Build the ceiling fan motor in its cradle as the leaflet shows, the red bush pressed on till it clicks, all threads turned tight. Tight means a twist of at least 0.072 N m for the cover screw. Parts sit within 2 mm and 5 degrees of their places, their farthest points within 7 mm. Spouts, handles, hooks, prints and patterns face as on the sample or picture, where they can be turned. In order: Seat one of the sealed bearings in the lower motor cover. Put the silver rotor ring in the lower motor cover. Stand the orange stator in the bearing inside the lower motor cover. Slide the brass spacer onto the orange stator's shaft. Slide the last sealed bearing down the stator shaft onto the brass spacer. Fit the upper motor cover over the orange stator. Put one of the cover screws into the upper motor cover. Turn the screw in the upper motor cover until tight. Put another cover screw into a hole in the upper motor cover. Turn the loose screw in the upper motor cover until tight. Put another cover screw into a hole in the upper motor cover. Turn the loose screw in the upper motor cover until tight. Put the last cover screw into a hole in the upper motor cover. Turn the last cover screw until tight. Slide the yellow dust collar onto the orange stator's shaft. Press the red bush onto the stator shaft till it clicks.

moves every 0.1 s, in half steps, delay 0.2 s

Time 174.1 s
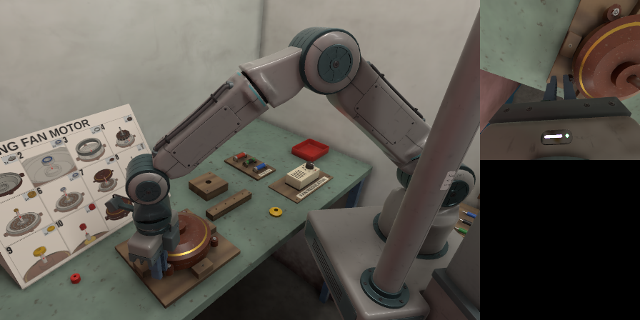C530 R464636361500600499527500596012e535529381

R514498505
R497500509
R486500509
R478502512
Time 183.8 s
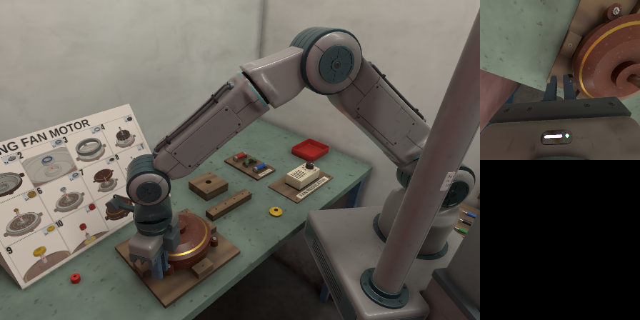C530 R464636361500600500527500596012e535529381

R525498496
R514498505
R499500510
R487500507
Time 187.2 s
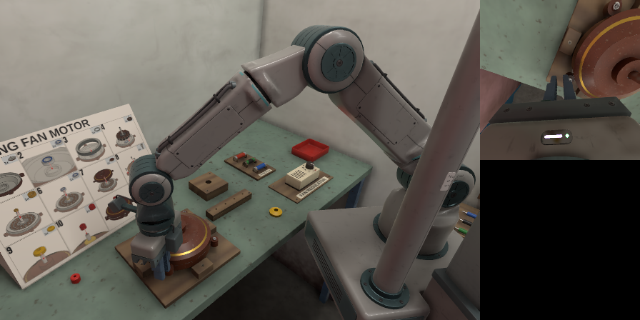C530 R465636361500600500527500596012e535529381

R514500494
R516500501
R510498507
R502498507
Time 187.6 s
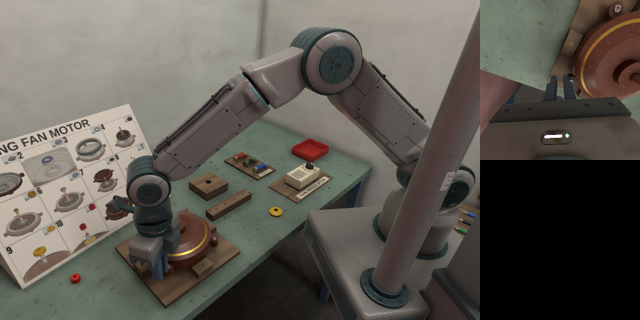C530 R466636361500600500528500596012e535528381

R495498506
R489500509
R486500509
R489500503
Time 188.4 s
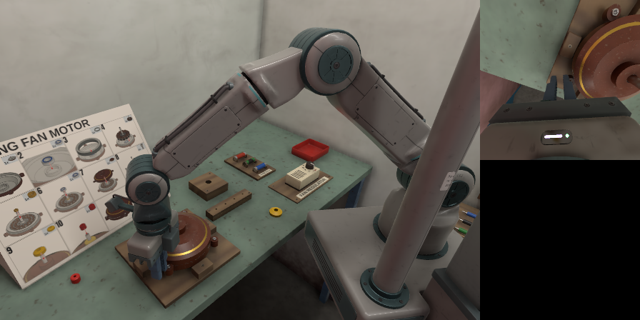C530 R464636361500600500528500596012e534530381

hold
R511498497500514500503
R522496494500530500500
R525496491500544500500
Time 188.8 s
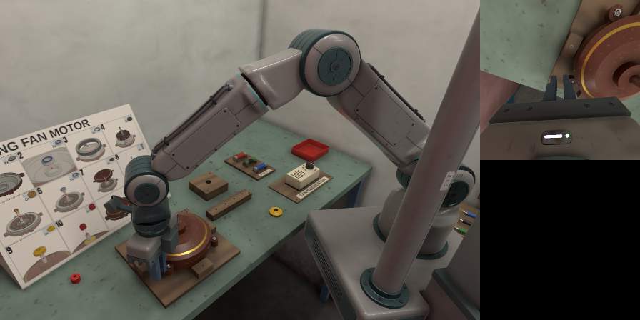C530 R464636361500600500528500596014e535529381

R518496495500552500500
R514500502500556500500
R513500510500556500500
R510500515500556500500
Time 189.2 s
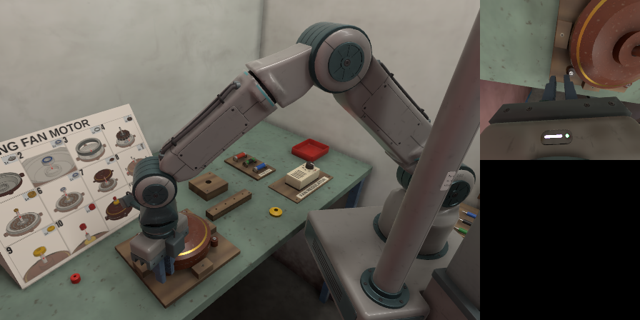C530 R468636360500600500557500582015e538526377

R506500517501556499500
R502502516501552499500
R496502513500548500500
R492502512500536500500
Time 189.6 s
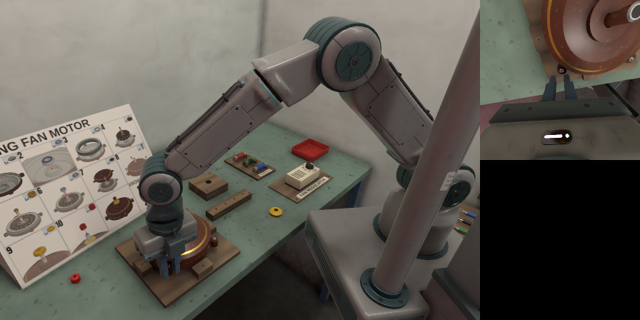C530 R470636362500600500584500554015e539525375

R492502509500524500500
R496502504500512500500
hold
hold
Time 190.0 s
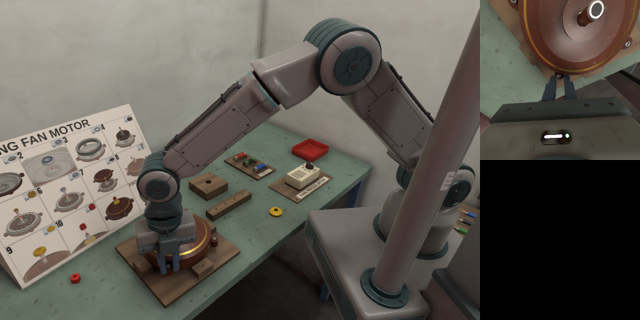C530 R468636364500600500594500533015e539526374

R500500500500500500485
hold
hold
hold
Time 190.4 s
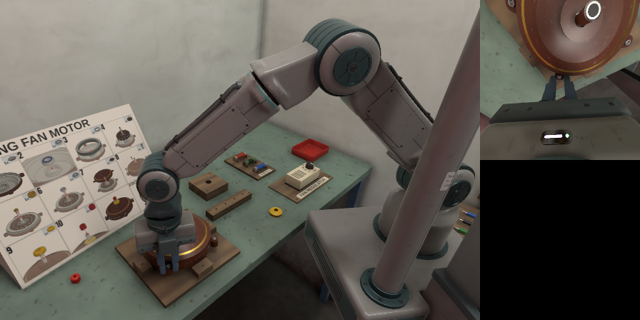C530 R468636364500600500595500532008e539526374

R501500501500502500500
R503500500500514500500
R506500500500532500500
R508500500500550500500
R508500500500562497500
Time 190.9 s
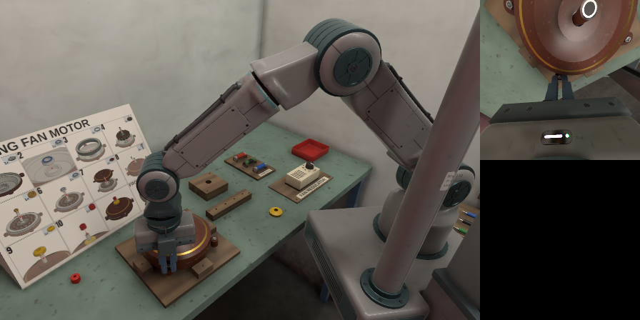C530 R468636364499600500597501522007e539526373

R503500500500568497500e503506470
R499500501501566499500
R497500503501552499500
R497500503500534500500
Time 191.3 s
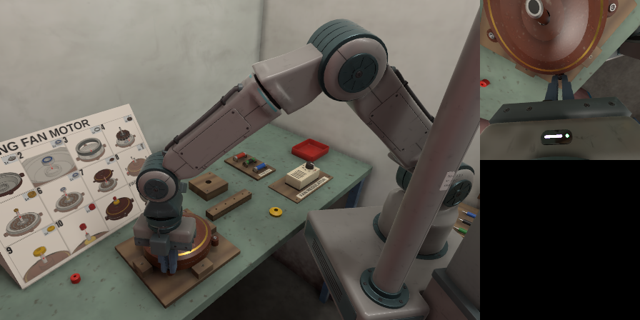C530 R468636364500600499598500479008e540527368

R499500501500518500500
hold
hold
R499500501500500500510
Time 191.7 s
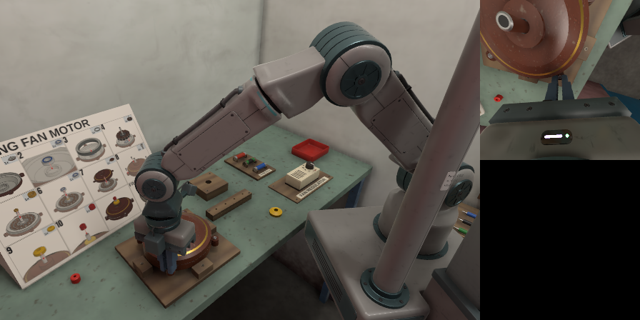C530 R468636364500600500593500464007e540527367

R499500501500500500507
hold
hold
R501496499
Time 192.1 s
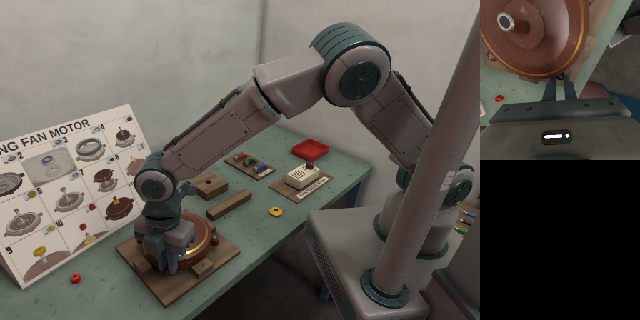C530 R468636365500600500593500463014e540528367

R501488499
R501474501
R512454511
R523438525500498500500
R547448547500494500500
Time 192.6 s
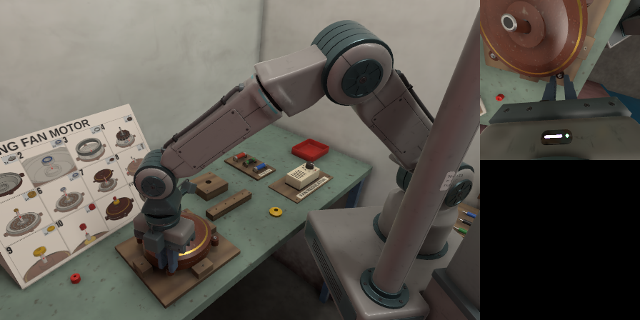C530 R468633365500600500593500463014e542525367

R564470566500490500500
R576490577500488500500
R579498580500488500500
R580506578501488499500
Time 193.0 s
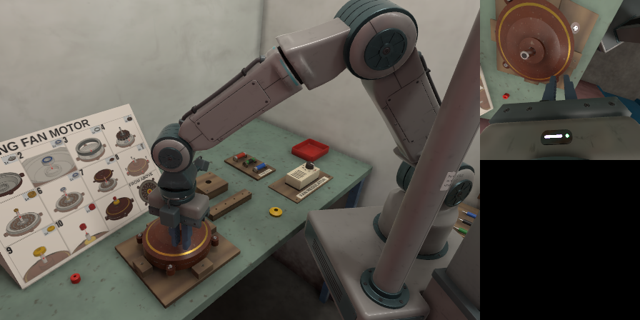C530 R478624375500600500595500468014e551514374

R579510577501486499500
R579514577501486499500
R577514578500488500500
R577516578500488500500
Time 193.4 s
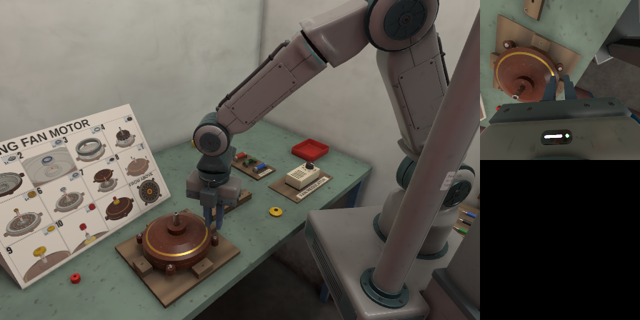C530 R494626391500600500597500477014e559508383

R577518578500486500500
R577520575501486499500
R577522575501488499500
R576524574500488500500
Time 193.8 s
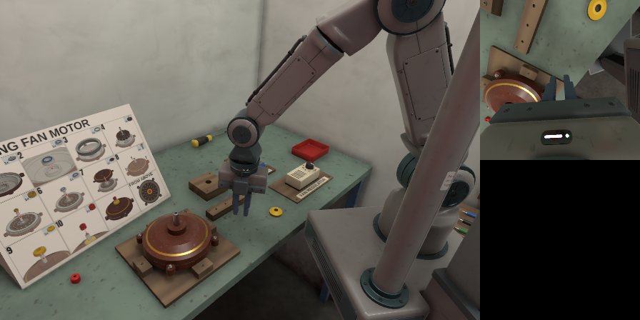C530 R510630407499600500599501486014e565504391

R576526574500488500500
R569530570500490500500
R560532559501492499500
R539530540
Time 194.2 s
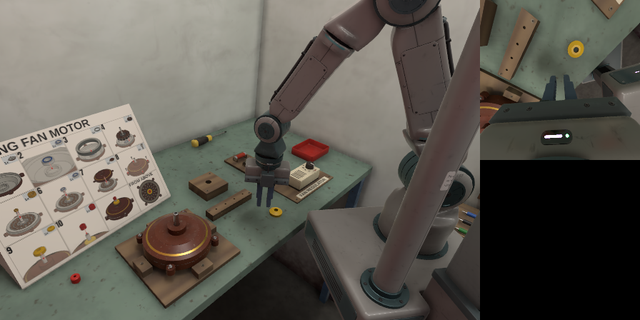C530 R526635422499600500600501495014e568503400

R522526521
R509516508
hold
hold
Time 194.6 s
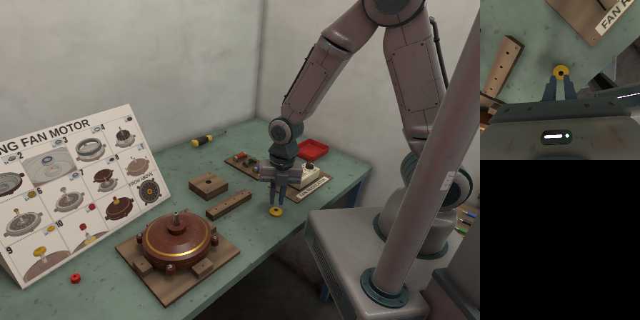C530 R533641429500600500600500498014e566505405

hold
R500500500500500500538
R500504500
R500508500
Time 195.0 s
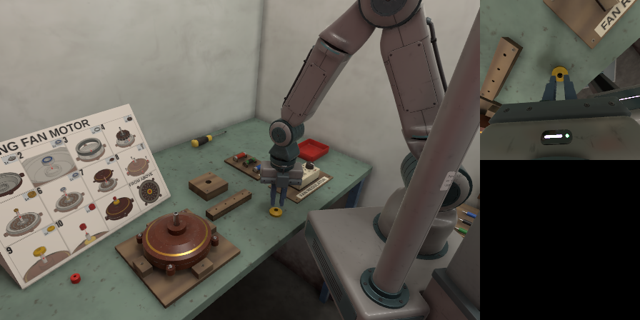C530 R533641429500600500600500498023e566505405

R499510499
R500510497
R501510499
R500512500
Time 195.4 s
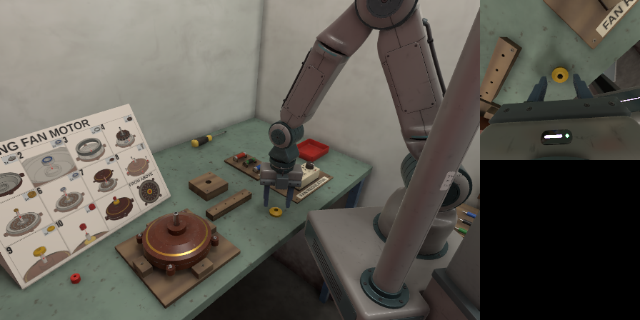C530 R533643429500600500600500498052e564506405

R500512500
R500510500
R500510500
R500510500
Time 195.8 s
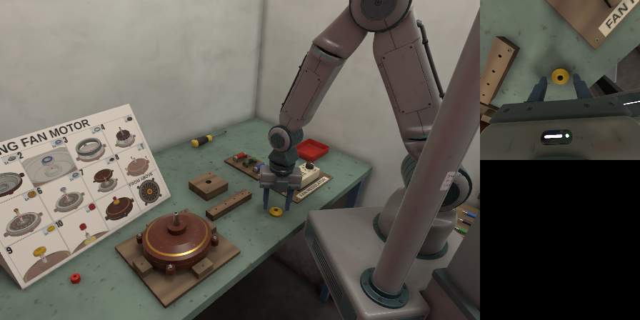C530 R533645429500600500600500498052e562507406

R500512500
R500510500
R500510500
R500510500
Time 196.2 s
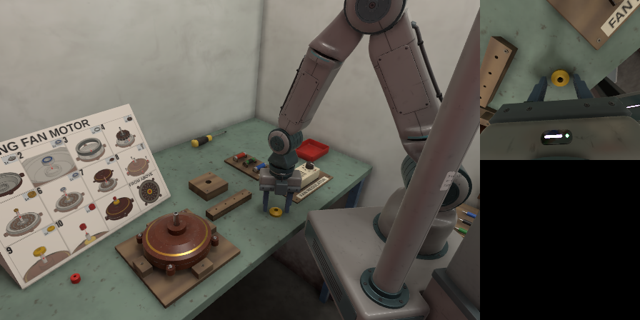C530 R533647429500600500600500498052e560508408

hold
hold
hold
R500500500499500501460
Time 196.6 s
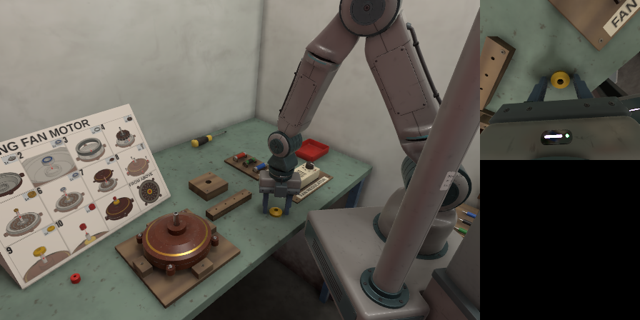C530 R533649429500600500600500498052e559509408

R500500500499500501460
R501500501500500500460
R500500500500500500490
R499494499500500500490
R496486496500500500490
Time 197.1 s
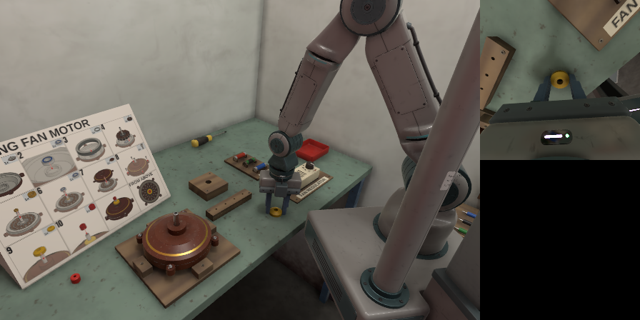C530 R533649429500600500600500498036e560509409

R481472488500498500500
R461460477500494500500e510486457
R442452465500488500500
R429446455500482500500
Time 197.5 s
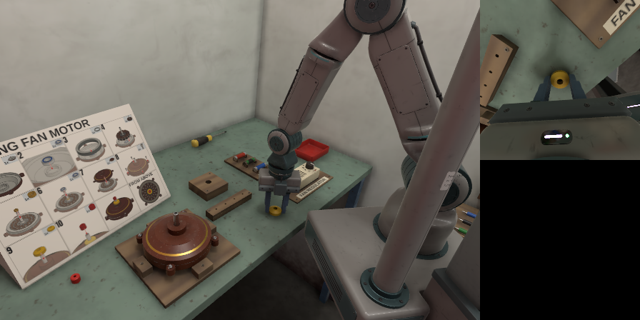C530 R530645427500600500600500499036e562507404

R422446451500478500500
R421446450500478500500
R421448450500478500500
R421448450499476501500
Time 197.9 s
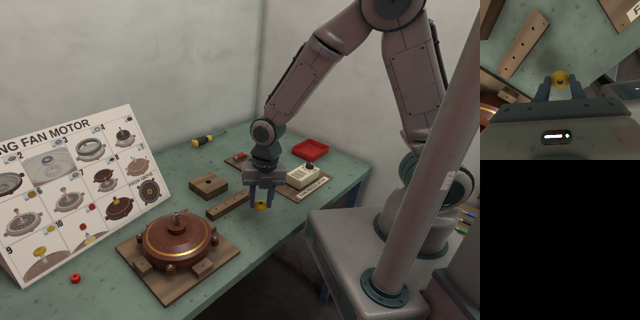C530 R516634418500600500599500511036e563505396

R419448449497476500500
R418448450499476501500
R419450449500476500500
R421450450500478500500
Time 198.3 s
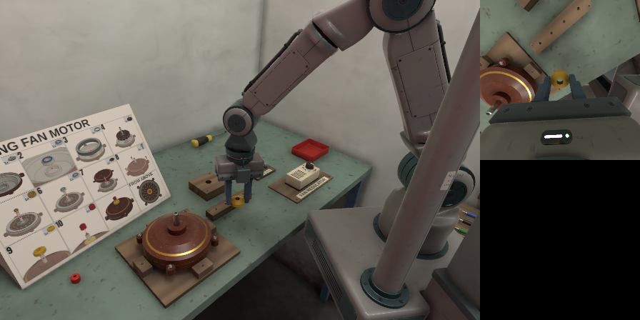C530 R500623408500600499596500527036e562506392

R421450450500478500500
R419448452499476501500
R424450453499478501500
R429454455499484501500
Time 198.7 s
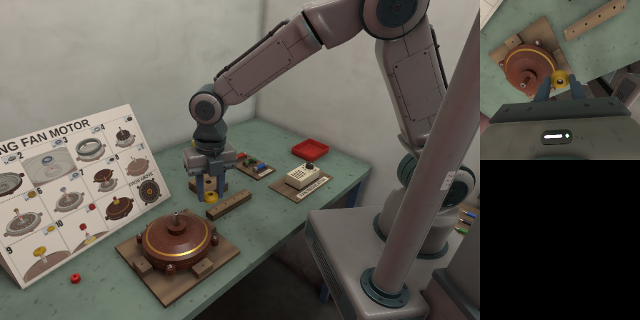C530 R483612398500600500590500543036e556509389

R444466464500490500500
R461476474
R480486486
R493494496
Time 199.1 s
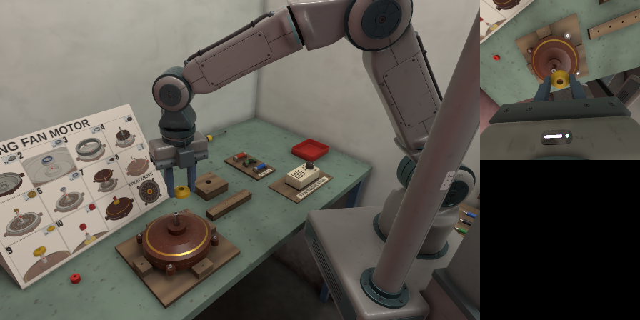C530 R470604390500600500586500552036e551513387

hold
hold
hold
R501512501
R501526501
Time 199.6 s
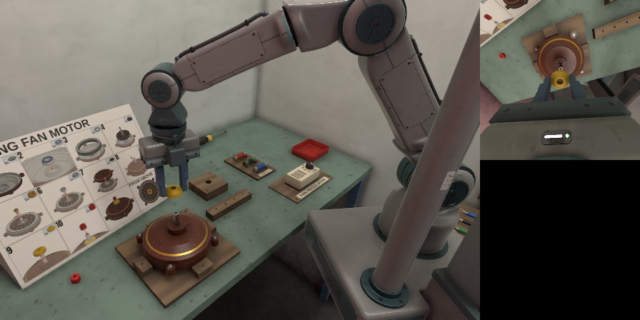C530 R468603389500600499586500552036e550514387

R503546500
R503558500
R504556501
R501542501
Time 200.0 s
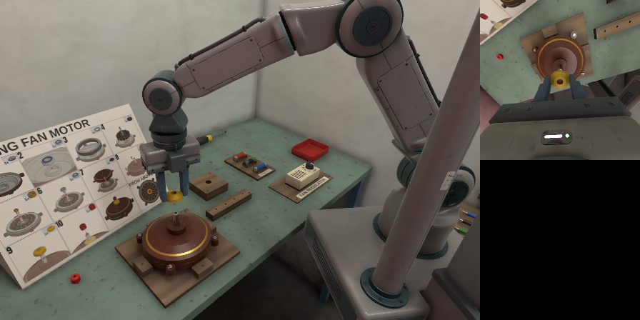C530 R469609389500600499586500552036e548515387

R501528501
R501526499
R501534499
R501544501e483514492
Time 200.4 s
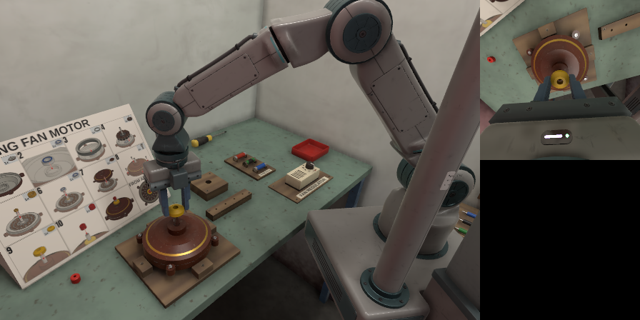C530 R469618389500600499586500552037e545517387

R501536501e486514492
R501524501
hold
hold
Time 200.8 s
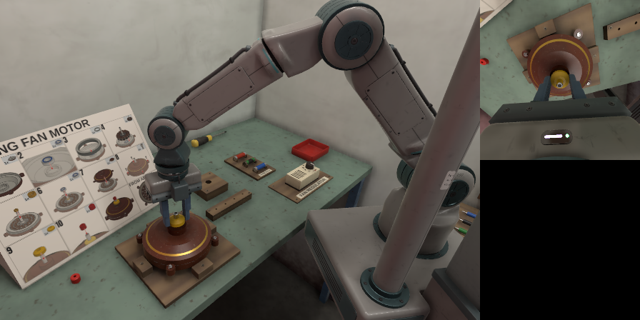C530 R469625388500600499586501552036e543520386

hold
R500502500500500500511
hold
R500500500
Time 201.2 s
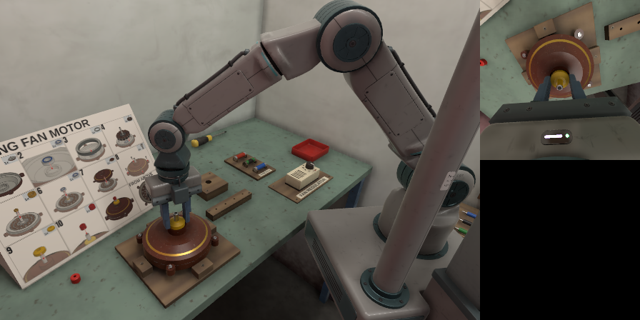C530 R469626388500600499586501552037e543520386

hold
R500492500
R500482500
R499462499
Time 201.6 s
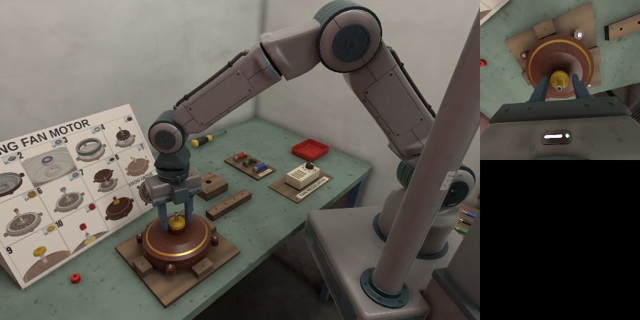C530 R469626389500600499586500552047e543520386

R494438497
R473436488503494503500
R440458474509482505500
R414492460512474508500
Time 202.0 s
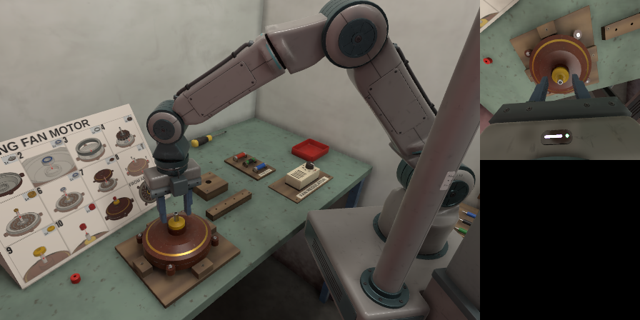C530 R468617388500600499585501552047e545518386

R404518456514470511500
R404530459515470514500
R407536459515468514500
R407542459513468515500
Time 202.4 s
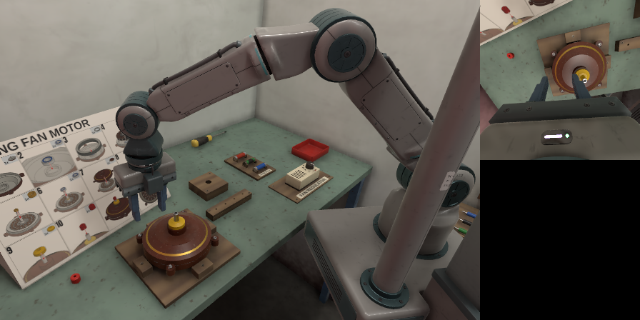C530 R451615381493599507575500567047e536528380

R408548460512468517500
R410552462512468517500
R413556462510468518500
R423562466509472517500
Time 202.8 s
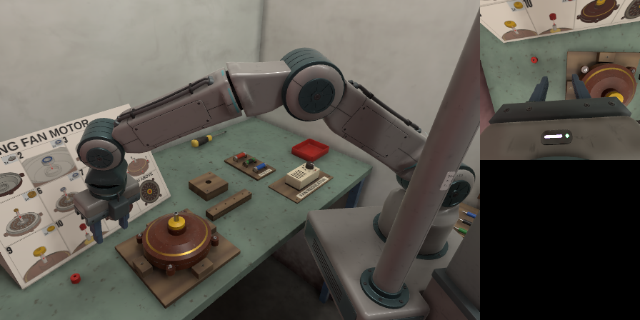C530 R432624372481597513558500581047e525545374

R438566472506478514500
R460562481505484510500
R478546491
R493526496
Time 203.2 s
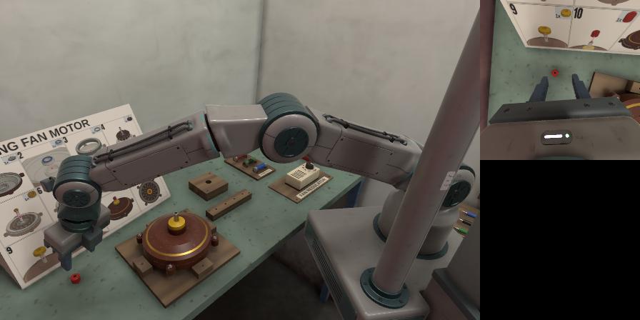C530 R417636366469594515543500590047e519561372

hold
hold
hold
hold
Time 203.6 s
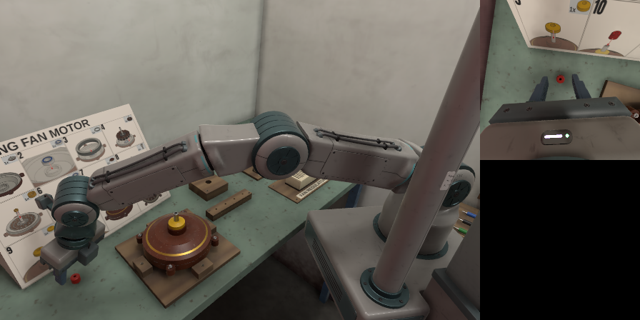C530 R416641365468593515541500591047e518564371

hold
R500502503500500500486
R499506501
R499510501499498501500
R500512500
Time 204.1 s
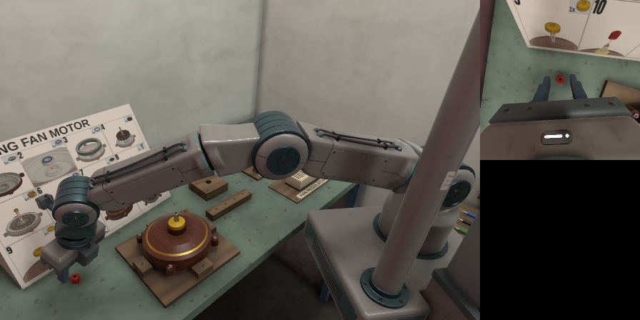C530 R416642365468593515541500591033e518564371

R500510503
R501512501
R500512500
R500510500
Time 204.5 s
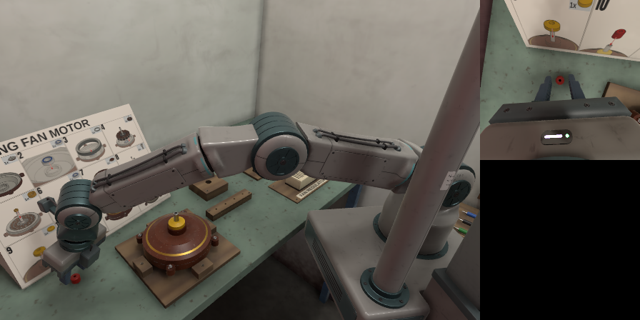C530 R415644365467593514540501592033e518565372

R500510500
R500510500
R500508500
R500504500
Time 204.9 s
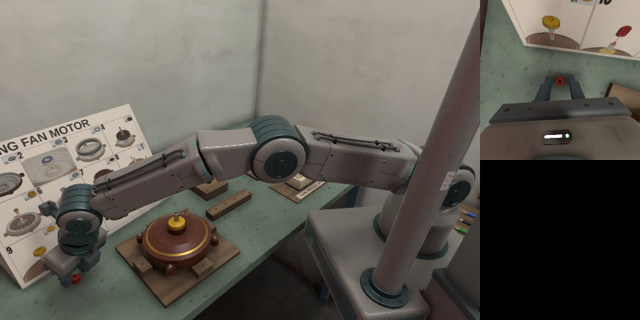C530 R415646365467593514540501592033e518566372

hold
hold
hold
R500498500500500500467
hold
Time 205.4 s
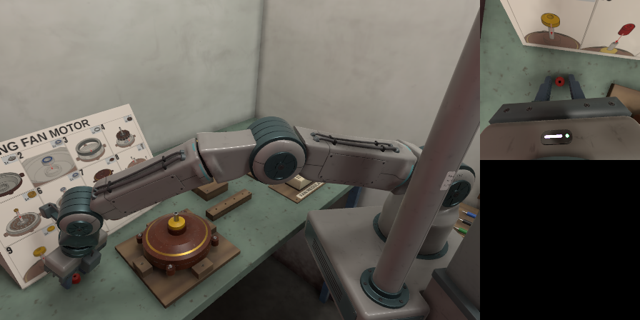C530 R415647365467593514540501592033e518567372

hold
hold
R501494501
R503482500
R511462505
